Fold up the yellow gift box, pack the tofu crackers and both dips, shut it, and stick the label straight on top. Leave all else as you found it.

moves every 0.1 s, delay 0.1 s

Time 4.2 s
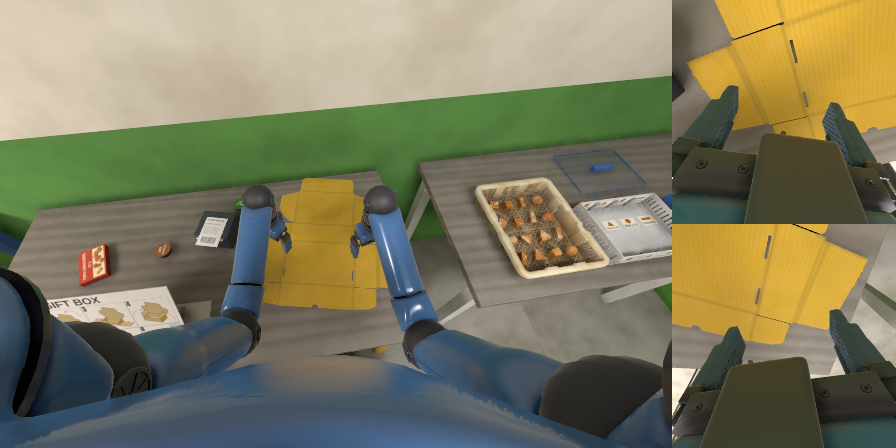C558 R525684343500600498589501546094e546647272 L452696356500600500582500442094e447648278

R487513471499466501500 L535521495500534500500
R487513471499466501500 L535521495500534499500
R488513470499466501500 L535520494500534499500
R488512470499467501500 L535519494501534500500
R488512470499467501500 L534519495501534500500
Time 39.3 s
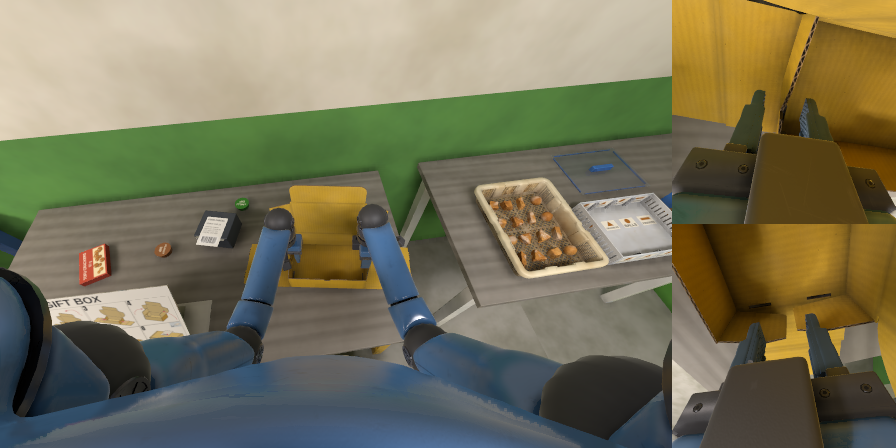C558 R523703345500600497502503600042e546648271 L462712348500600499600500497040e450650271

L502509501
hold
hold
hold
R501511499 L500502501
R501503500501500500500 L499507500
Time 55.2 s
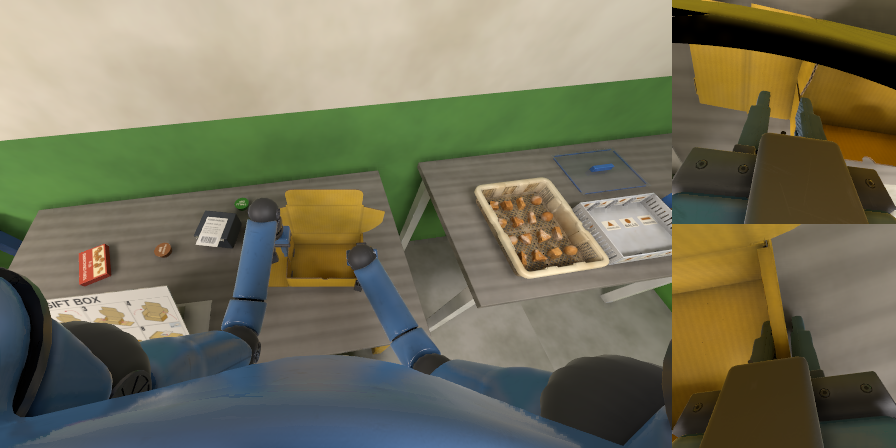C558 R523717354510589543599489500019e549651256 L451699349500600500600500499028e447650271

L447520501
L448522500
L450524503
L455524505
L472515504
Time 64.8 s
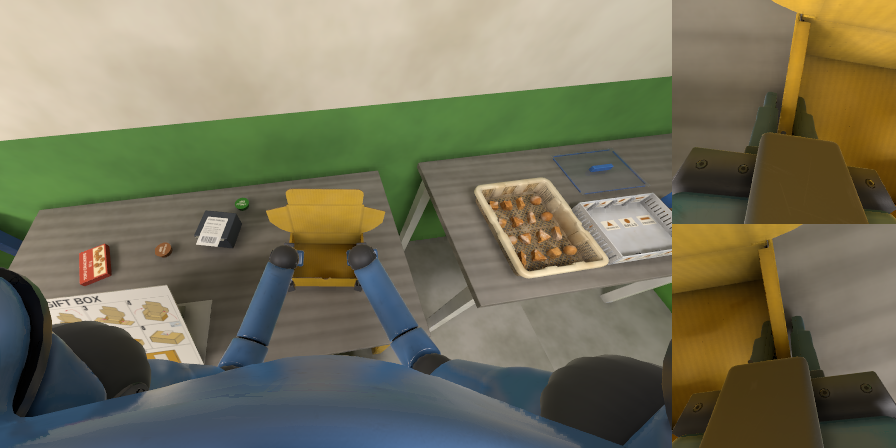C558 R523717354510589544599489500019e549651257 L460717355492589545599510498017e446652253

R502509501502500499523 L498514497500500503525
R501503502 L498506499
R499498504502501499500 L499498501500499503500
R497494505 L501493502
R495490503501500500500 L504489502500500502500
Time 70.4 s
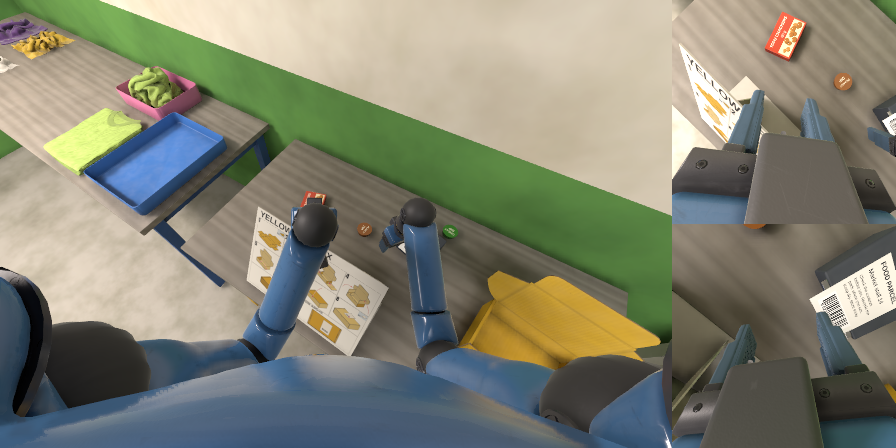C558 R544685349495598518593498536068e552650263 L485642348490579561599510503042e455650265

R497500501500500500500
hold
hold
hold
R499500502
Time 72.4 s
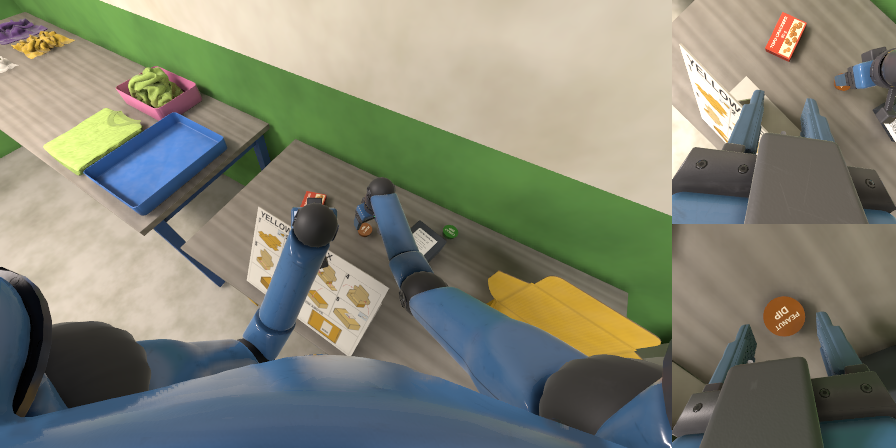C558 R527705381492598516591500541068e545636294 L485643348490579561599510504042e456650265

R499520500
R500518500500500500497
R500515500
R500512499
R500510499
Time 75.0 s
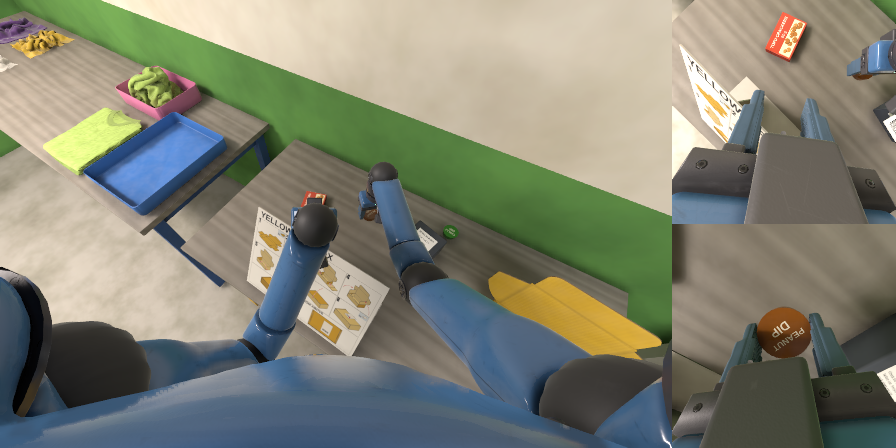C558 R531695382496599512598502519053e545633297 L485643348490579561599510503042e456650264

R544493455497515500500
R543496454498516500500
R542498454498516500500
R542498453498515500500
R542499452498516500500
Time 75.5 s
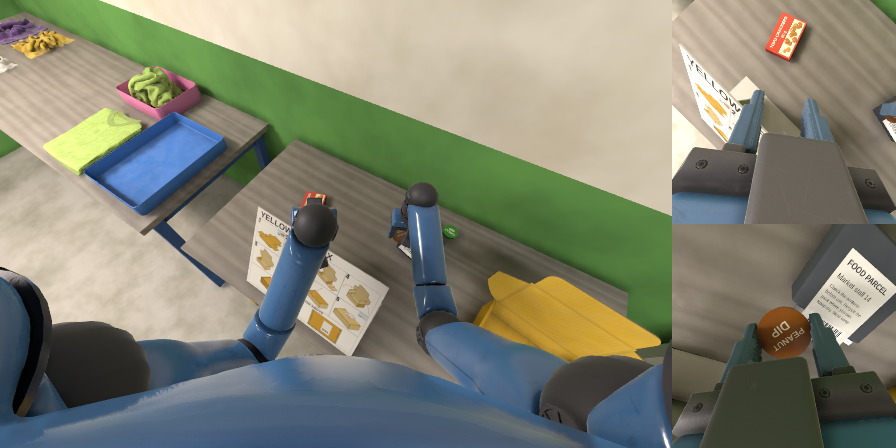C558 R554691358498600509599503489053e554646276 L485643348490579561599510503042e456650264

R542500452499516500500
R542500453499516499500
R542500453499516499500
R542500453500516499500
R541501452500517499500
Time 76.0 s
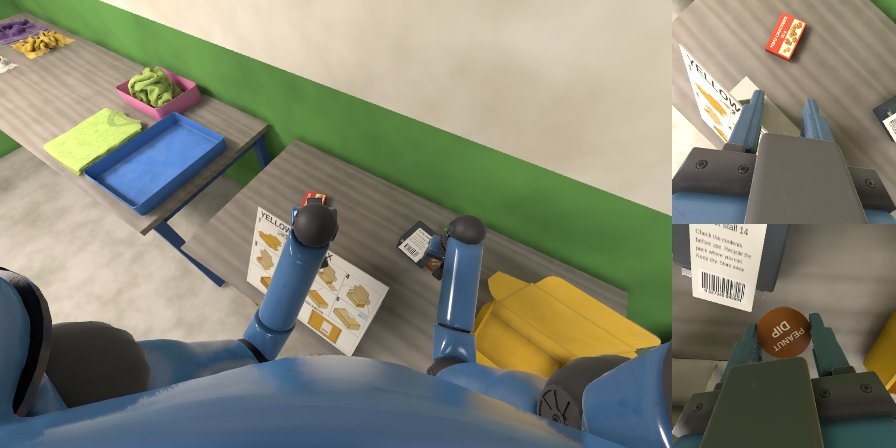C558 R577691332500600508592503460053e556651254 L485643348490579561599510503042e456650264

R541501452500517498500
R542501452501517497500
R542502453501517497500
R542502453501517497500
R543502453502517496500
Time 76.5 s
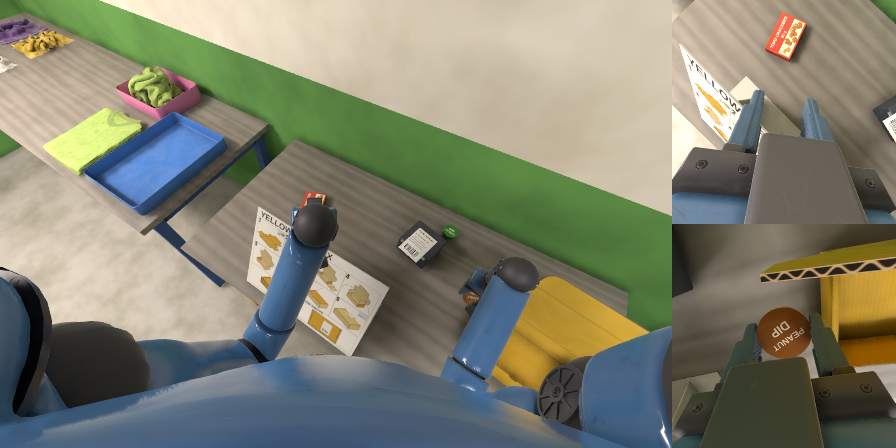C558 R599691306506599509574502433053e551652239 L485643348490579561599510503042e456650265

R543503455502517496500
R541505464501515496500
R536506474500511497500
R522504485500506498500
R508502495
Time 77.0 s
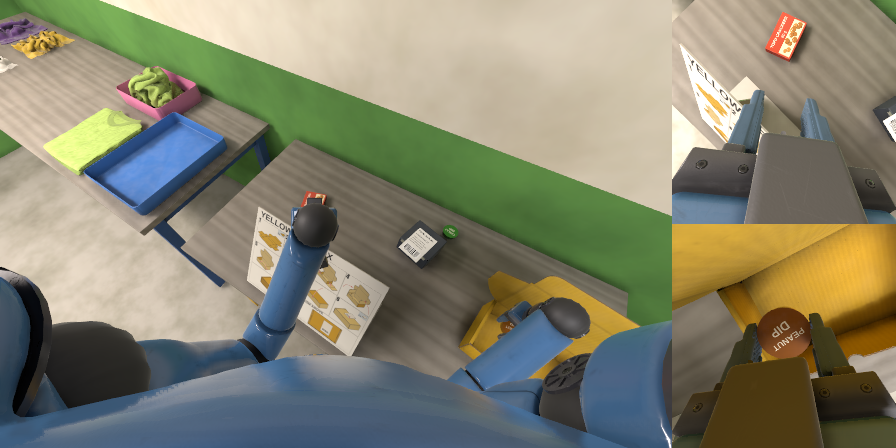C558 R620693287513599510555501416053e546651239 L485643348490579561599510503042e456650265

hold
R500500500
hold
hold
hold
R501499501
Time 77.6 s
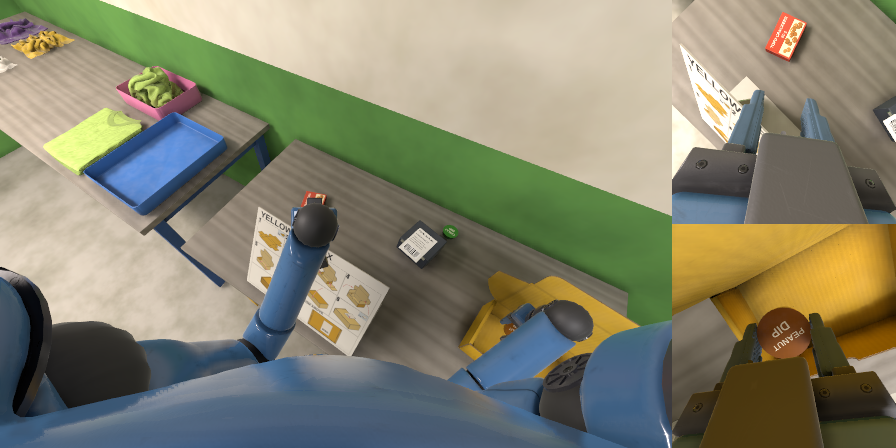C558 R621693287514598510554500416053e546651239 L485643348490579561599510504042e456650264

hold
hold
hold
R506505507
R511511513500501500500
R509522510
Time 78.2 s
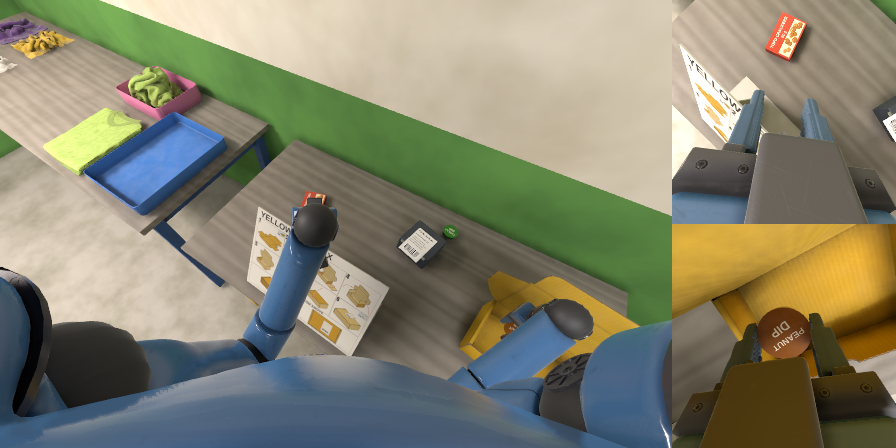C558 R622694288514598510554500416053e548651240 L485643348490579561599510504042e456650265

R503531503
R500536500
R499536499
R499530499
R500522500
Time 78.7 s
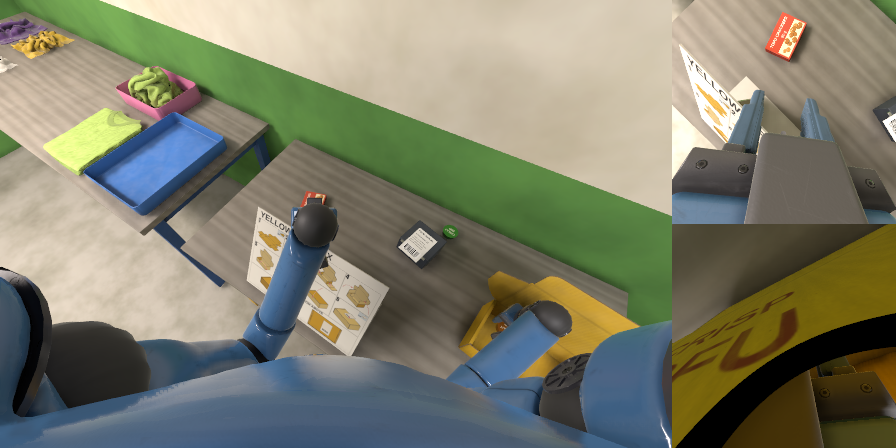C558 R624711291514599509553500415053e549652241 L485643348490579561599510504042e456650264

R500514500
R500508500500500500514
hold
hold
hold
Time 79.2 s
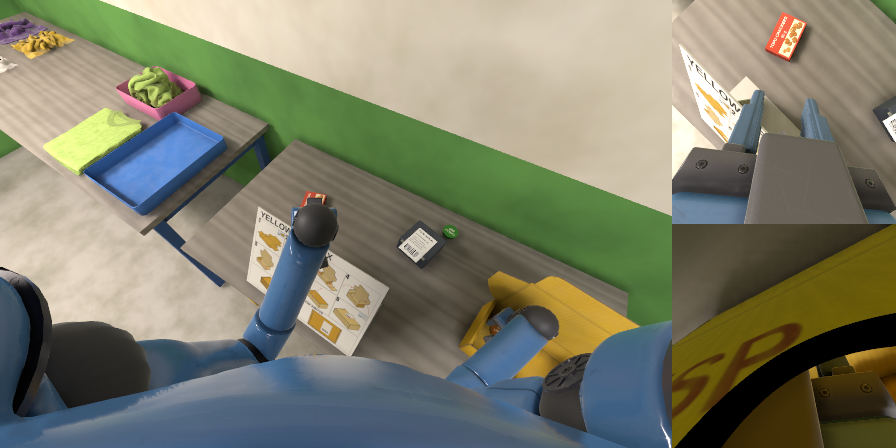C558 R624718291514599509553500415053e550652241 L485643348490579561599510504042e456650264

hold
hold
hold
hold
R500475500
R498451500
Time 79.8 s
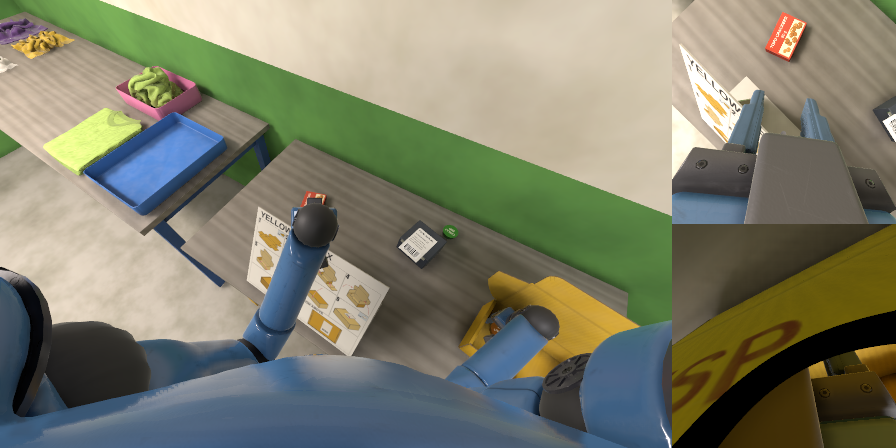C558 R624717290514599509553500415067e550652241 L485643348490579561599510504042e456650264

R492448501499499500500
R484457504498497501500
R473470511497494503500
R463481520496490505500
R457492529497486507500
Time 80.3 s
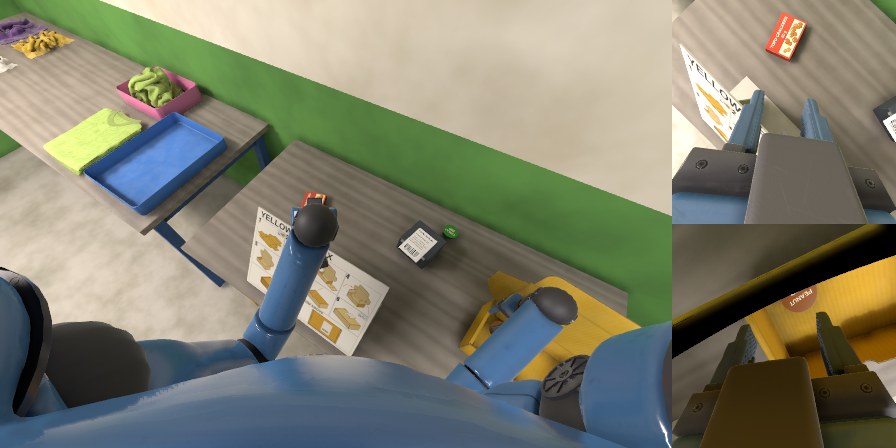C558 R615694294511599507559499419067e549652240 L485643348490579561599510504042e456650265

R454499535499483509500
R456503540500482509500
R461505545501482508500
R472504551503485506500
R484503556505488503500
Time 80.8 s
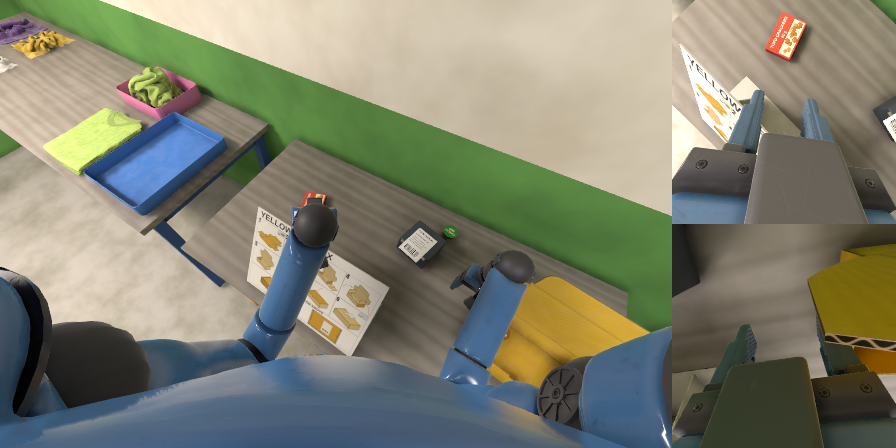C558 R593695315496600507581507441067e554652243 L485643348490579561599510504042e456650265

R497500559506491500500
R507497560507494498500
R514495559507496496500
R519496558507496495500
R521500557507496494500
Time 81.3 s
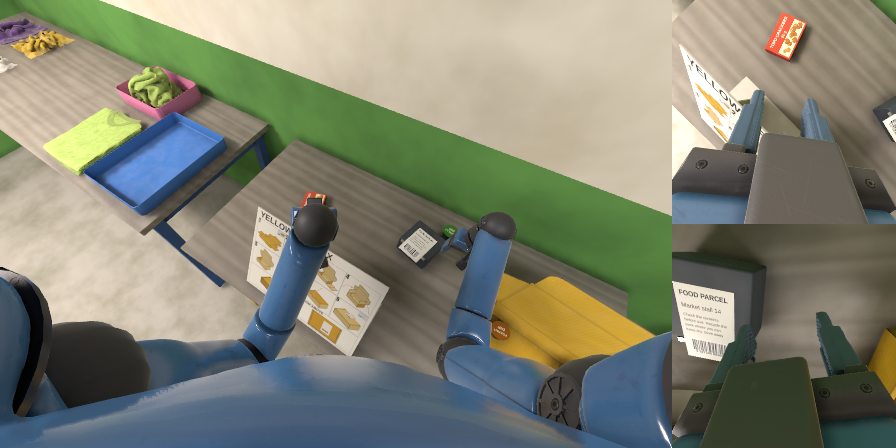C558 R595694347498599517588510453067e563649263 L485643348490579561599510504042e456650264

R522505556506495492500
R522509555506494491500
R519513552506494491500
R513519536505495493500
R507522519503497496500
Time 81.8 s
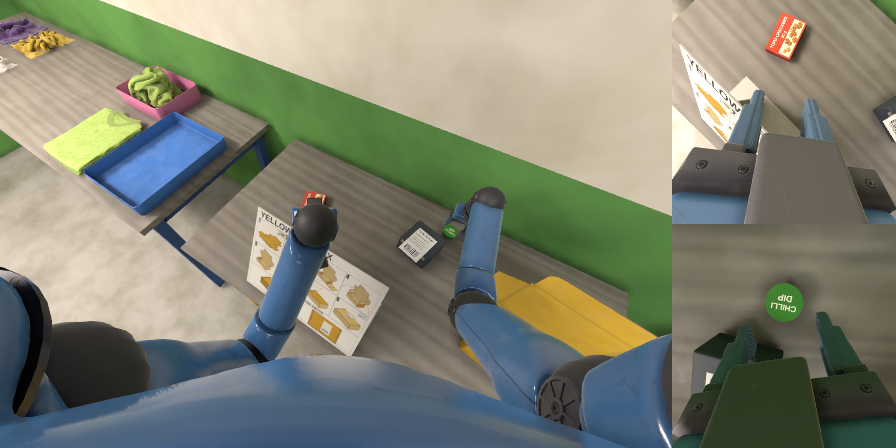C558 R606699376509596527593502463067e570640284 L485643348490579561599510504042e456650264

R503515507502499498500
hold
hold
hold
R500510500
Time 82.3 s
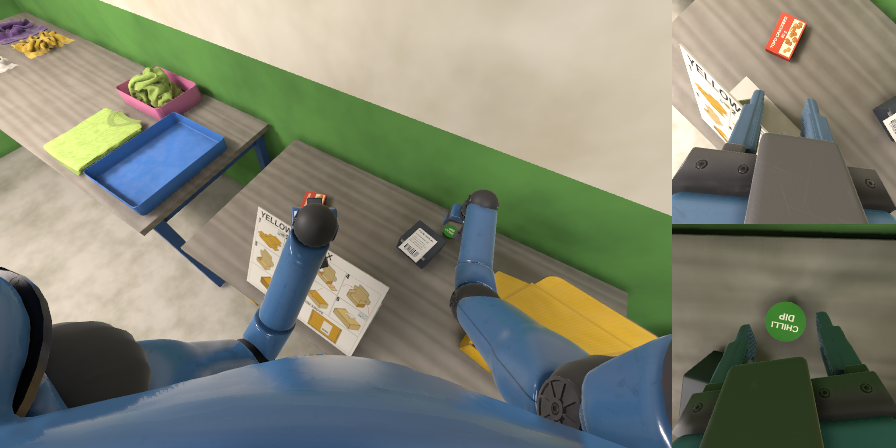C558 R607705379511595529594500465067e571638288 L485643348490579561599510504042e456650265

R501520500
R501521500
R501517500500500500497
R500515500
R499513499
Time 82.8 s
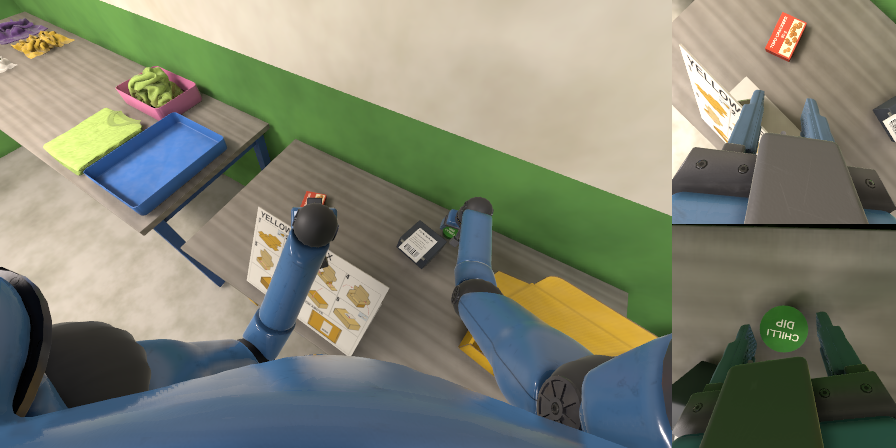C558 R607714379511595529594500465066e572637290 L485643348490579561599510504042e456650264

R499510499500500500497
R500507500
R500504500500500500497
hold
R500500500500500500497
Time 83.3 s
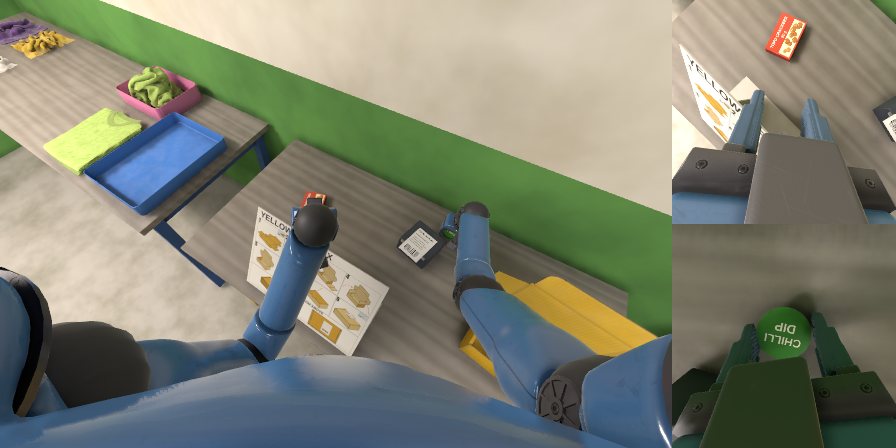C558 R607718379511595529594500465058e573636292 L485643348490579561599510504042e456650264

hold
R500500500500500500497
hold
hold
R501483490498499501500
R501467478497497503497
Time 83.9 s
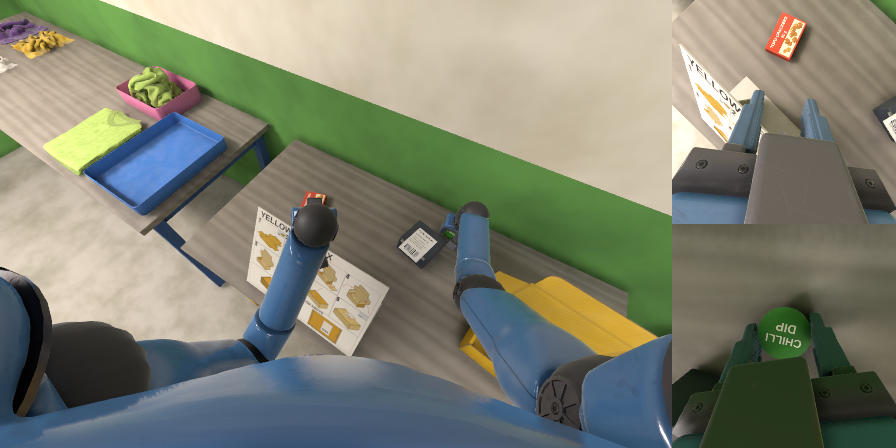C558 R607718378511595528594500465054e573636292 L485643348490579561599510504042e456650264

R501465465496496504500
R500472455496495504500
R496479450499495502500
R490485449501495500500
R480488452502496499500
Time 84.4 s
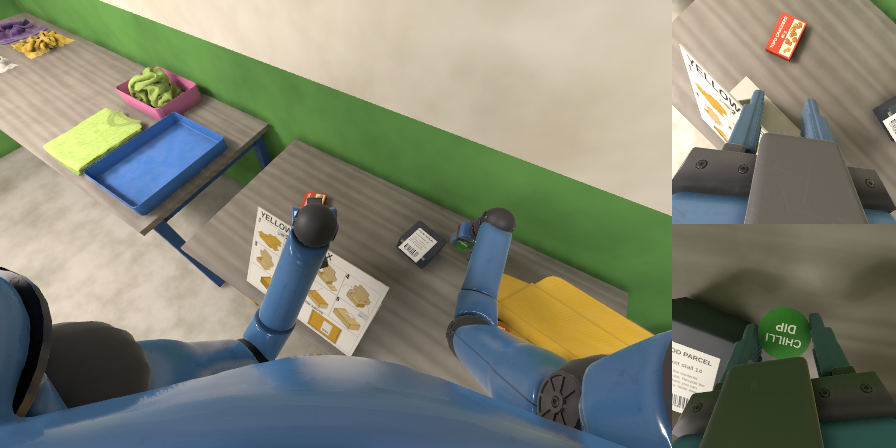C558 R606702357504597525596503473053e569646273 L485643348490579561599510504042e456650264

R471489457503497498500
R464488460503497497500
R461487463503498497500
R463485463502499498500
R467484465501499499500
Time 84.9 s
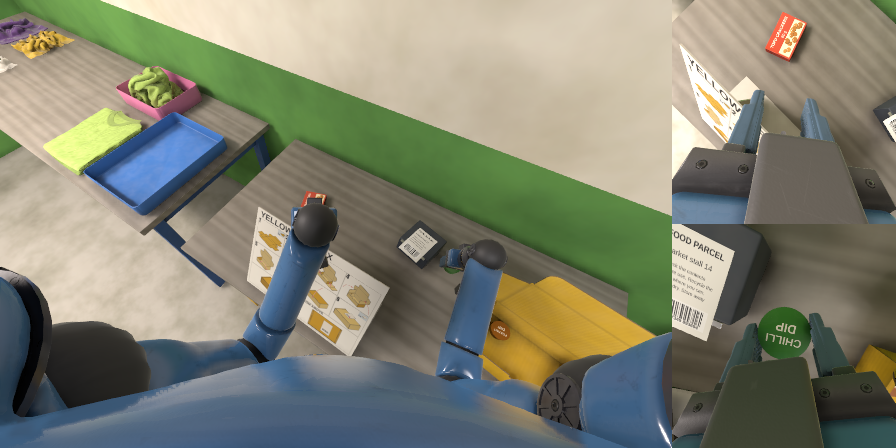C558 R589696334507595531597500478053e555652246 L485643348490579561599510504042e456650264

R480490478
R494497492
R500500500
hold
hold
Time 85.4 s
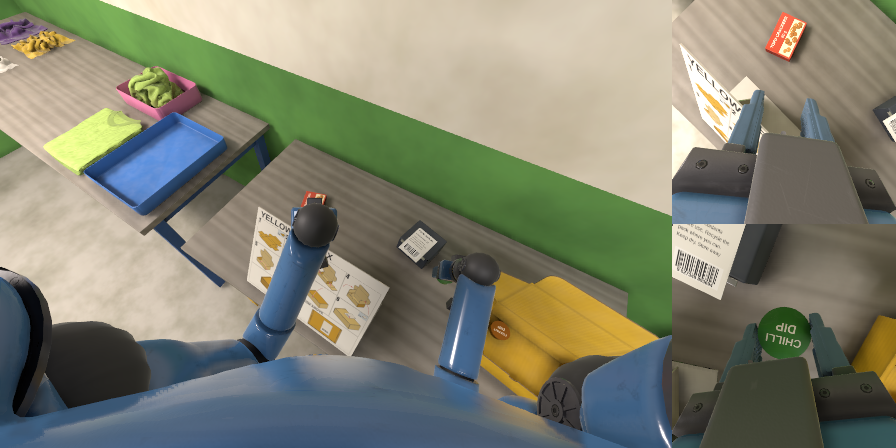C558 R582692326507595531598500479053e550651234 L485643348490579561599510504042e456650264

hold
R499499499
hold
hold
hold
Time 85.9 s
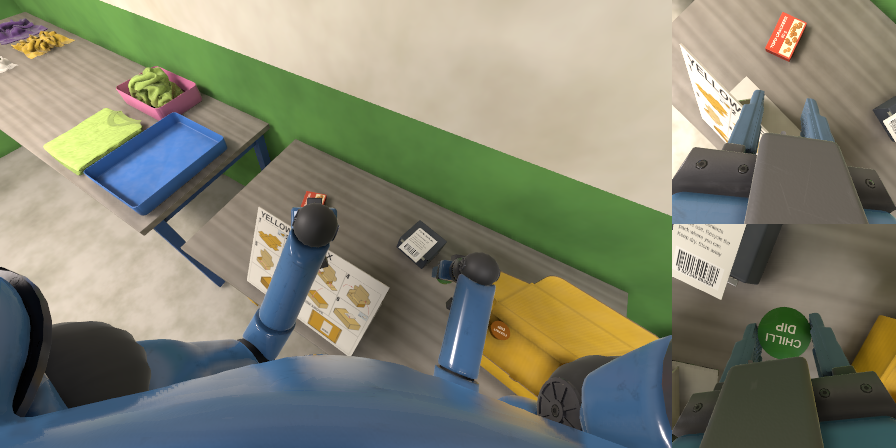C558 R582692326507595531598500479053e550651234 L485643348490579561599510504042e456650265

B500501497
B500502487
B501504472
B501506458
B501507447
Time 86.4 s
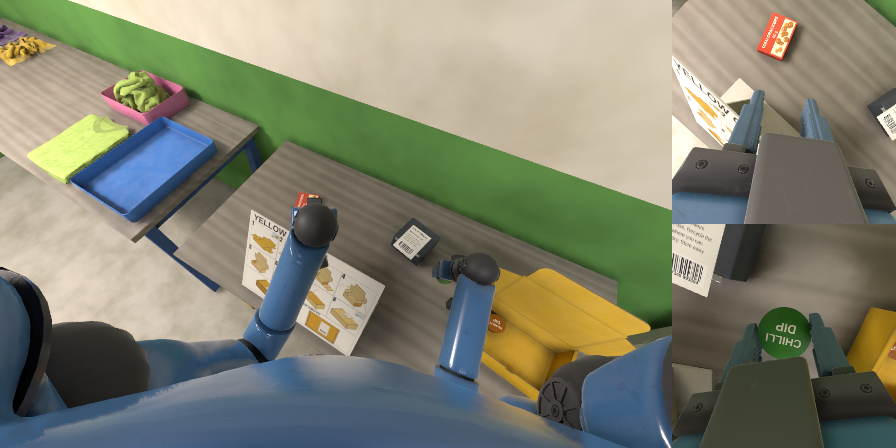C558 R582692326507595531598500479053e551651235 L485643348490579561599510503042e456650264

B501508438
B502509431
B502510429
B502509429
B502509432
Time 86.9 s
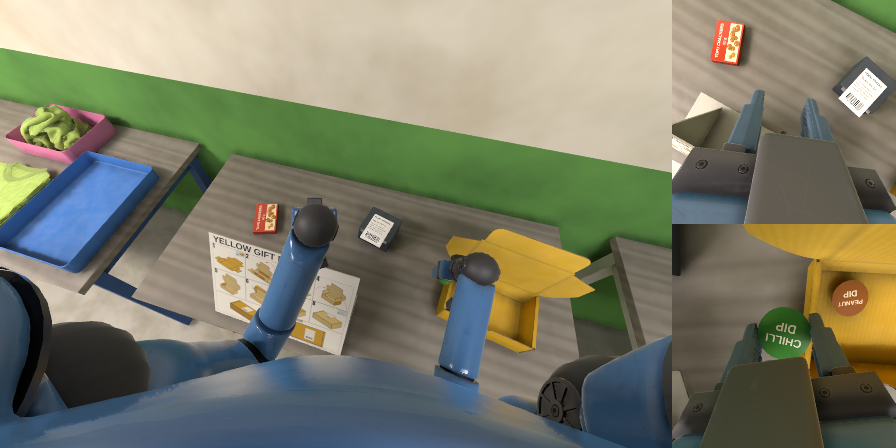C558 R582692326507595531598500479053e550651236 L485643348490579561599510504042e456650263

B502508439
B501507449
B501505460
B500503473
B500501488
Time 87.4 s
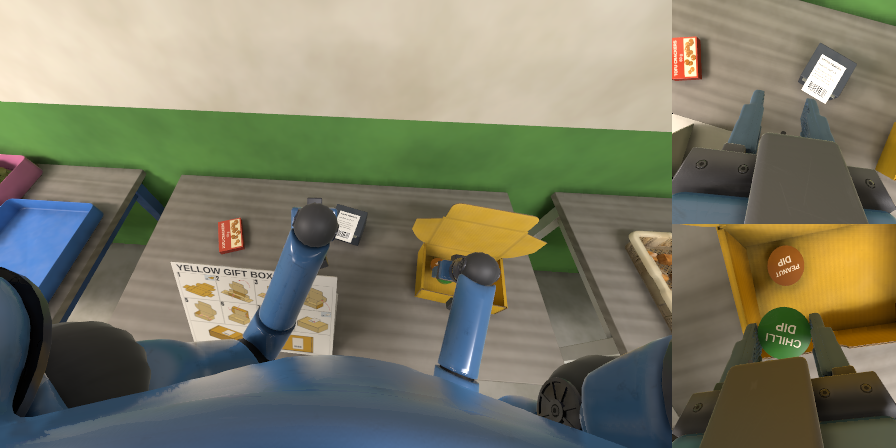C558 R582692326507595531598500479053e550651235 L485643348490579561599510504042e456650264

hold
hold
hold
R498501498 L477505511498497499540
R496502496499500500500 L455510522496495498540
R496501497 L446513526494494497540
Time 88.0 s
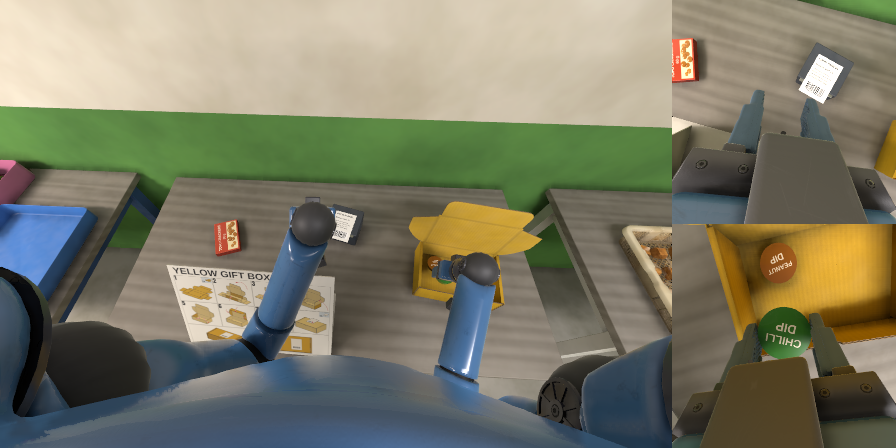C558 R581692326507595531598500479053e550651234 L481643350489579560599509505042e455650265

R498500499 L446515525492494497540
L446517524491495498540
L447519523490495498536
L448520521489495497500
L448522519489495497500
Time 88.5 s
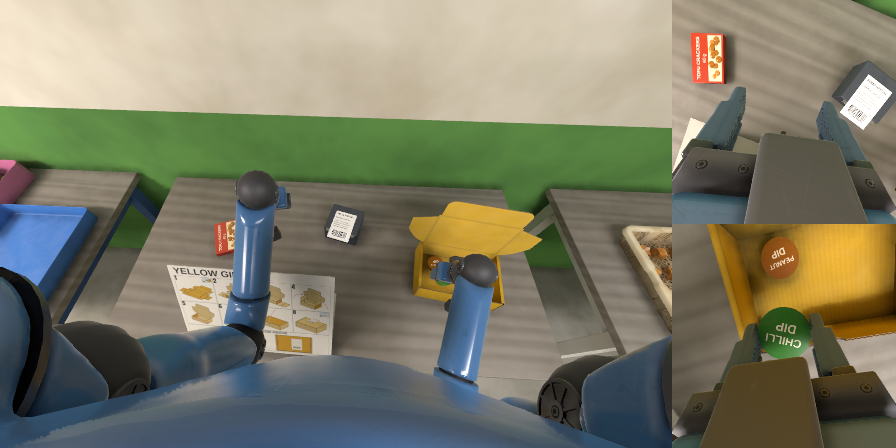C558 R581693325507595530598500479053e550651233 L452652364488588546599506514086e450649274

L449525518489495497500
L450527517489496497500
L451530515489496497500
L452533513489496497500
L455537510489497496500
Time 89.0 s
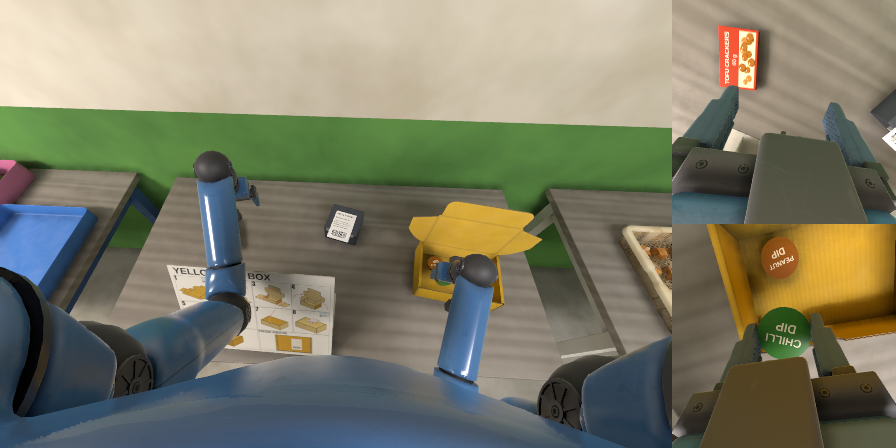C558 R581693325507595530598500479053e550651233 L424667373491597525598503521093e441644287

L458541506490497496500
L464547501491497497500
L470551496492498497500
L479554493493498497500
L487553493494498498500
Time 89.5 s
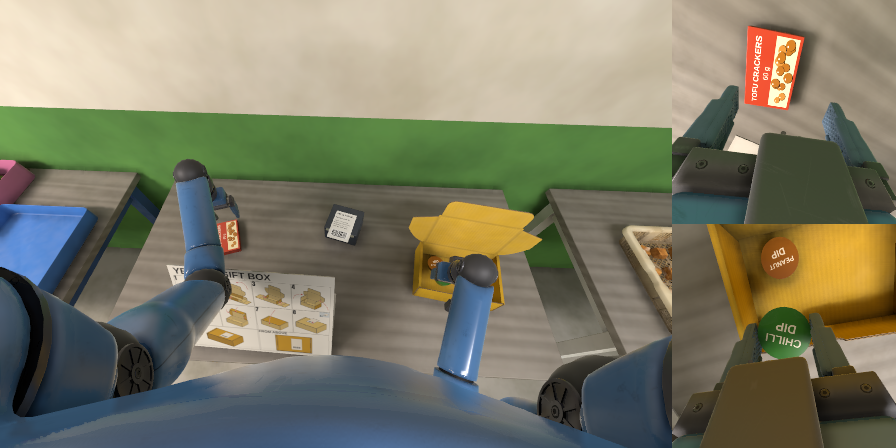C558 R581693325507595530598500479053e550651233 L403691376498600505597500526093e430637297

L495534495
L499511498
hold
hold
hold
